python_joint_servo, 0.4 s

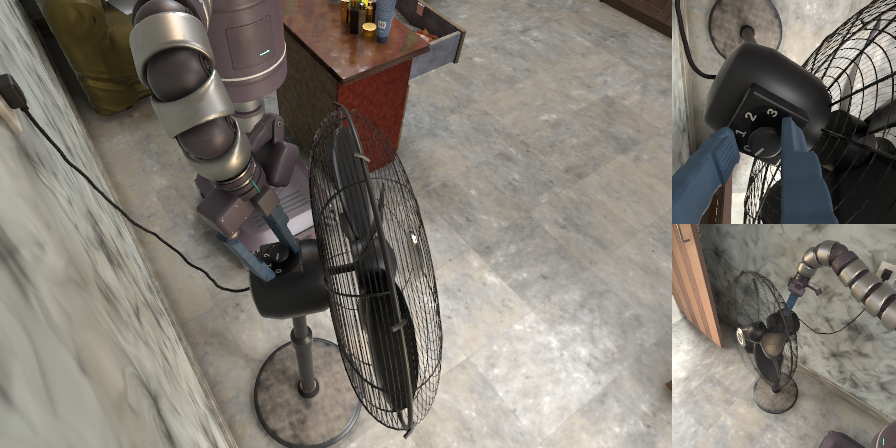R joints 39 33 -9 -6 14 34 -37, 740 -239 899, 17 24 -96, -33 93 18, 48. Torso joints 233. Camera 1124 -399 1540, -48 33 -81, 55 84 1
arm.servo_j([0.686, 0.578, -0.153, -0.107, 0.244, 0.589, -0.646])
arm.gripper.move(0.048)
torso.move(0.233)

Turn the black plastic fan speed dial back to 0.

arm.servo_j([0.807, 0.564, -0.248, -0.087, 0.187, 0.568, -0.713])
arm.gripper.move(0.060)
torso.move(0.231)
